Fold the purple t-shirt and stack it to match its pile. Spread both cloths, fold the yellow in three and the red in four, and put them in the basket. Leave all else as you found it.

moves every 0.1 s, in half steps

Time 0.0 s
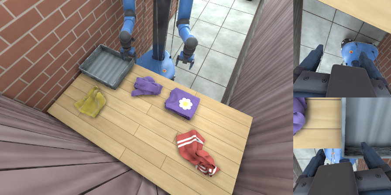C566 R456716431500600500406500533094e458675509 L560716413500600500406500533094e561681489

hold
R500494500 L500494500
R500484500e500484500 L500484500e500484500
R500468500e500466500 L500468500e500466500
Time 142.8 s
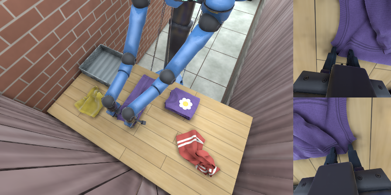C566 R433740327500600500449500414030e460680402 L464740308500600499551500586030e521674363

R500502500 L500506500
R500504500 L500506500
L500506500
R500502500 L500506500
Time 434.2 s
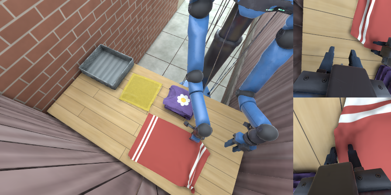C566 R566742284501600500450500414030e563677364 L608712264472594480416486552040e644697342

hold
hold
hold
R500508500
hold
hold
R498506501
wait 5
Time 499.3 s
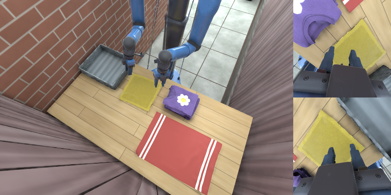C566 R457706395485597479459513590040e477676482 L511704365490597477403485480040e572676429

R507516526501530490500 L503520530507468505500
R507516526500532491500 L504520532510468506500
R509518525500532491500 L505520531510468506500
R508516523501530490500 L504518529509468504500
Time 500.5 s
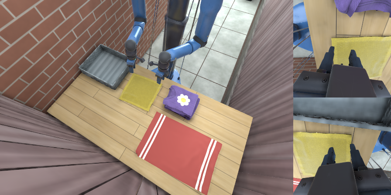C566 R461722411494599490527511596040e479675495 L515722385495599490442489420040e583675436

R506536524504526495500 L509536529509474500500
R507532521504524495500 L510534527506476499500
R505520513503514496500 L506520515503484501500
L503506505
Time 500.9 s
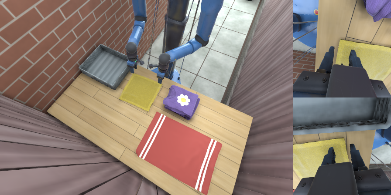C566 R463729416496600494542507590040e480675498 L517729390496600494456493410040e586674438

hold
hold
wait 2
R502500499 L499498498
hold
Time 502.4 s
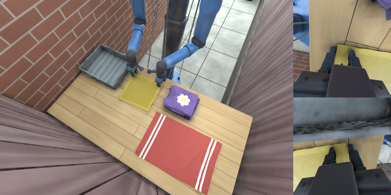C566 R463740413499600500542500591036e479676492 L515740389500600500455500411036e580675434

hold
hold
hold
hold
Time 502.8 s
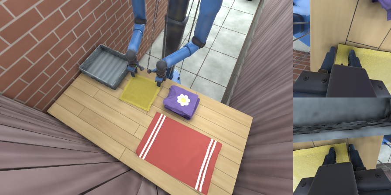C566 R463740414499600500542501591036e479676492 L515740389500600500455500411036e580675434

L500500500
R500502500 L501502502
R501502502502500499492 L501504502500500500492
hold
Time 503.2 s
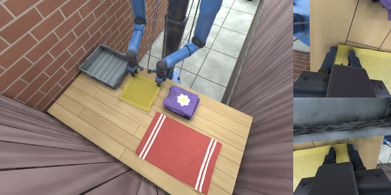C566 R463740414500600500542500591036e479676492 L515740389500600500455500411036e580675434

R500500500
hold
L500502500
R500500500 L500504500
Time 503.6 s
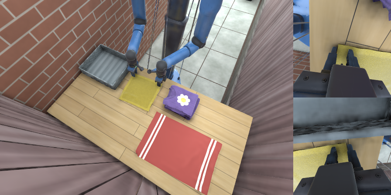C566 R463740414500600500542500591028e479676492 L515740389500600500455500411028e580675434

R500502500498500501492 L500504500500500500492
hold
L500502500
R500502500 L500504500
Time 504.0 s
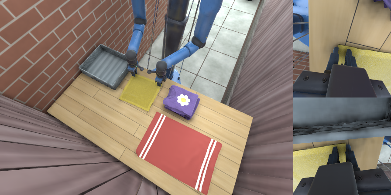C566 R463741414499600500542501591020e479676492 L515741389500600500455500411020e580675434

R500502500500500500480 L500506500500500500490
L500506500500500500490
L501506502500500500495
R500502500 L501504502500500500495
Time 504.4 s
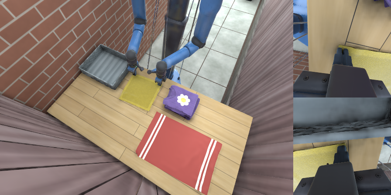C566 R463741414499600500542501591000e479676492 L515742389500600500455500411002e580675434

hold
R500502500 L501506502502500499495
R500502500
hold
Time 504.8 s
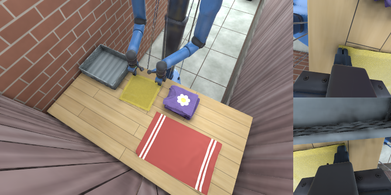C566 R463741414499600500542501591000e479676492 L515742389500600500455500411000e580675434

R500502500
hold
R500504500
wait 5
R502488499501500497510 L504490500500500500510
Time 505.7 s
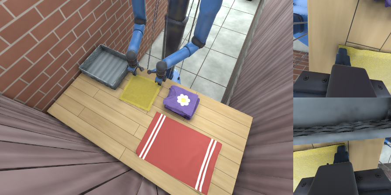C566 R463741414499600500542501591000e479676492 L515742389500600500455500411000e580675434

R504474498501500497540 L507476501501500502540
R504480498 L505480502
R503492501498500501500 L502492504498502501500
R501498502496500502500 L501498502496502502500
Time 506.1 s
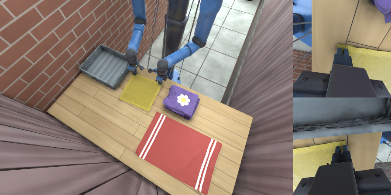C566 R464738413500600499542500591013e479676492 L516738389499600500454499411012e582675435

L501500502496500502500
R501500502498500501500 L501500502
hold
hold
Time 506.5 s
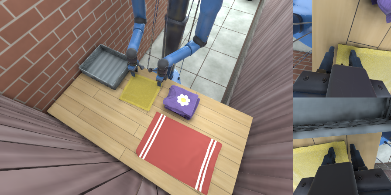C566 R464738414499600498542502591040e479675494 L516738390498600498454498411040e583675436

hold
hold
R499506498 L500506500
R498514496 L499514498
R497516495 L498516496
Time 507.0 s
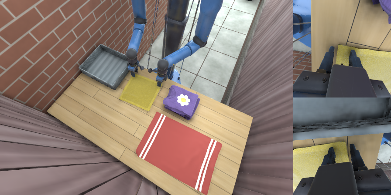C566 R463739413499600498542502591040e479675493 L516740389498600498454498411040e582675436

R497514495 L499514498
L499508498
R500502500
hold
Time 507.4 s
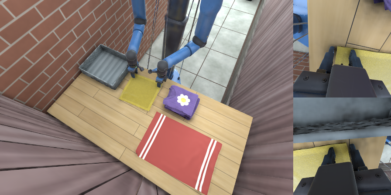C566 R463741413499600498542502591040e479676492 L516742389498600498454498411040e582675436

hold
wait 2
L501502502
hold
hold
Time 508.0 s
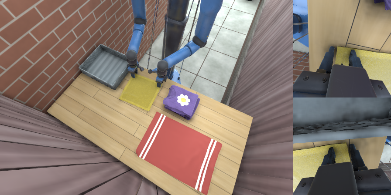C566 R463741413499600498542502591040e479676492 L516742389498600498454497411040e582675436

hold
R500502500 L500504500
R500504500
L500504500
L500506500
R500504500
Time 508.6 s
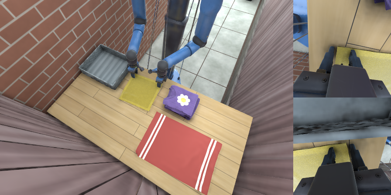C566 R463742413499600498542503591040e479676492 L516742389498600498454497411040e582675436

hold
R500504500
hold
hold
L500506500
R501506502
R501506502502500499492 L500506500502500499492
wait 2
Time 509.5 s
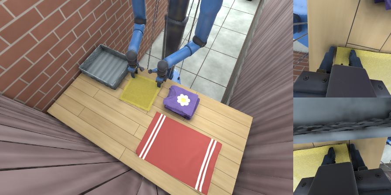C566 R463742413499600497542503591040e479676492 L516742389498600497454497411040e582675436

R500504500
hold
R499506503
R499506503502500499490 L502506504502500499490
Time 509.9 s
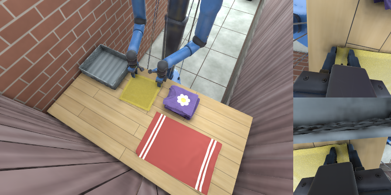C566 R463742413499600497542503591032e479676492 L515742389498600497454497411032e582675436

R499506503502500499490 L501506502502500499490
hold
hold
R502506504502500499492 L503506501502500499491
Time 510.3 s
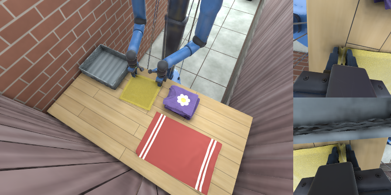C566 R463742412499600497542503591022e479676492 L515742389498600497454497411022e582675436

hold
hold
hold
hold
hold
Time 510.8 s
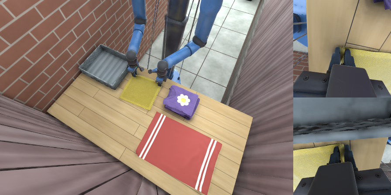C566 R463742412499600497542503591014e479676492 L515742389498600497454497411014e582675436

R500506504502500499493 L502506504501500497493
R500506504502500499493 L502506504501500497493
R502506504503500501493 L503508501502500499500
hold
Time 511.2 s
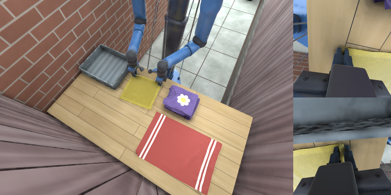C566 R463742412499600497542503591014e479676492 L515742389498600497454497411006e582675436

L503506501
hold
hold
hold
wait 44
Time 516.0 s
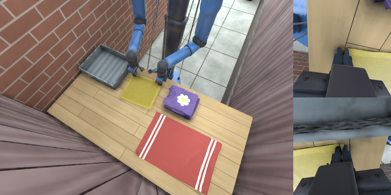C566 R463742412499600497542503591007e479676492 L515742389498600497454497411006e582675436

R498492501504500498500 L500492500
R498476501 L499476498503498496500
R496466497 L497466495504496498500
R495466496504500498500 L497464495502496499500
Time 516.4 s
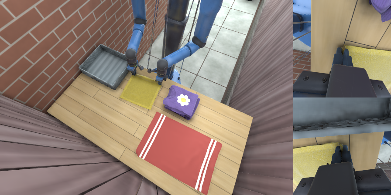C566 R463736412500600499542501591006e479676492 L515736388499600499456499410005e581675435

R495468491 L496468493501498497500
R495472487504500498500 L495472487503500496500
R494474485505500497500 L493474483505500497500
R491474484505500497500 L491474484505500497500
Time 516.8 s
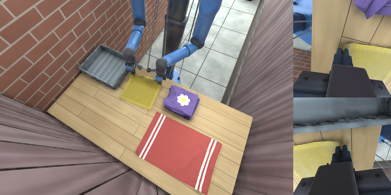C566 R461730410501600502542498591006e478676487 L514730385501600501456502410005e578676433

R491474484504500498500 L492474486505500497500
R491474484504500498500 L491474484504500498500
R490476478505500497500 L490478478505500497500
R487482471509500495500 L486480469507500496500
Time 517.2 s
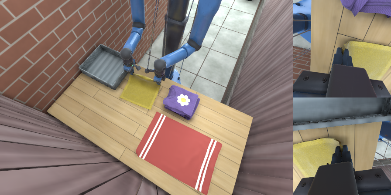C566 R460725406503600505542495591006e476676480 L512725382503600505456505410005e572676429

R484484466509500495500 L484484466509500495500
R485484467507500496500 L485486467509500495500
R490490481 L491490480
R497496495502500499500
